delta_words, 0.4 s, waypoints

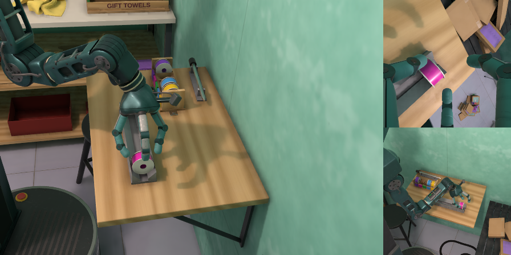R -64 676 709, 13 83 -54, -75 -28 -60, 69, tips 0 -43 152, 37 21 152, -37 22 152. Base. Camera 1610, 5 64 77, 100 -8 0

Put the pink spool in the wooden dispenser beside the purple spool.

R down 25 tipaway 0 close 15t500506500i494496500m506497500 B500500500
